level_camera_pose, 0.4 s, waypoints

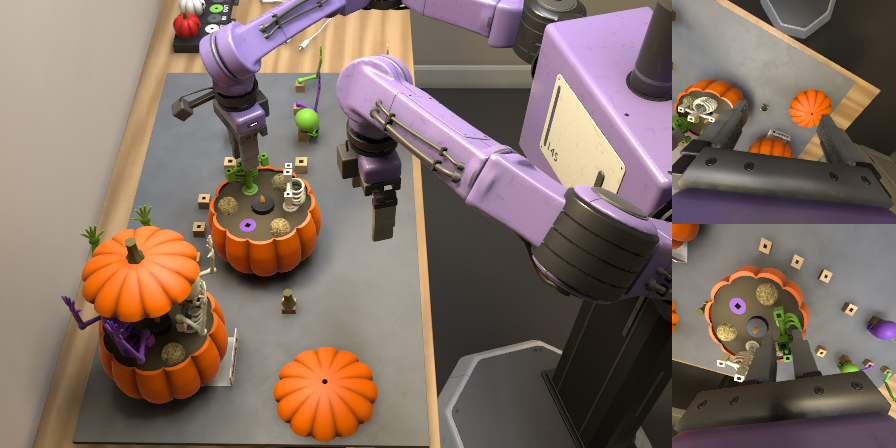R -167 902 918, 0 100 0, -53 0 85, 24. L 37 808 721, 0 100 0, 25 0 -97, 94. Base. Camera 1100, -1 76 65, 100 2 0
R458726479500600500447500585024 L509702430500600500525500403094 B500500500

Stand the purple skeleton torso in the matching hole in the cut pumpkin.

R460717480500600500449500586024
